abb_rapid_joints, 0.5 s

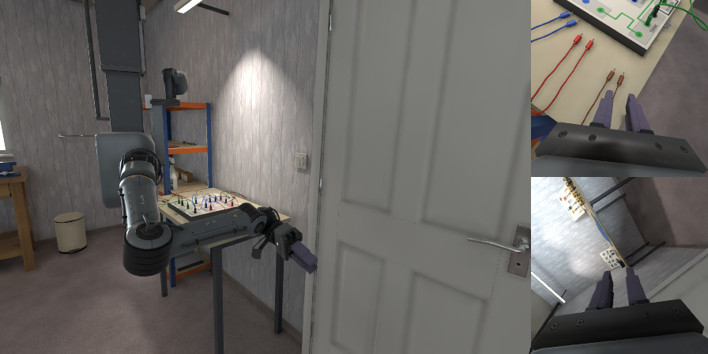R joints -4 71 -3 116 -23 -99 45, 451 -618 991, 28 -91 -29, 26 37 -89, 25. L joints 53 109 -120 51 -3 85 -143, 73 790 893, 43 -47 -77, -73 -68 0, 25. Torso joints 354. Base. Camera 92 -1163 1355, 37 90 -20, 92 -38 2
T_ROB_R: MoveAbsJ [-4.1,70.9,-3.4,116.1,-22.9,-99.3,45.2], vmax, fine, tool0;
T_ROB_R: g_MoveTo 25.5;
T_ROB_L: MoveAbsJ [53.4,109.4,-120.2,50.6,-2.9,84.7,-143.4], vmax, fine, tool0;
T_ROB_L: g_MoveTo 25.2;
Set_torso [353.9];
Set_base [0.0,0.0,0.0];

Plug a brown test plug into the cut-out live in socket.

T_ROB_R: MoveAbsJ [-4.0,70.9,-3.5,116.1,-22.9,-99.3,45.3], vmax, fine, tool0;
T_ROB_L: MoveAbsJ [56.9,108.0,-123.6,48.7,-3.2,85.2,-144.2], vmax, fine, tool0;
